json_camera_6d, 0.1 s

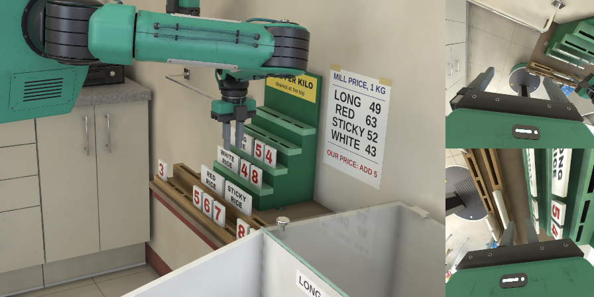R 27 -11 1659, -2 95 31, 88 -13 46, 24. L -120 -332 1875, -3 95 31, 62 26 -74, 110. Base. Camera 675, 2 -95 -31
{"right": {"position": [0.027, -0.011, 1.659], "rotation": [-0.480, -0.280, 0.832, 0.877, -0.132, 0.461], "gripper": 0.024}, "left": {"position": [-0.120, -0.332, 1.875], "rotation": [0.783, -0.175, 0.597, 0.622, 0.260, -0.739], "gripper": 0.110}, "base": [0.000, 0.000, 0.000]}

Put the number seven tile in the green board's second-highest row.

{"right": {"position": [0.017, 0.019, 1.619], "rotation": [-0.479, -0.277, 0.833, 0.877, -0.127, 0.463], "gripper": 0.024}, "left": {"position": [-0.120, -0.332, 1.874], "rotation": [0.783, -0.176, 0.597, 0.622, 0.261, -0.738], "gripper": 0.110}, "base": [0.000, 0.000, 0.000]}
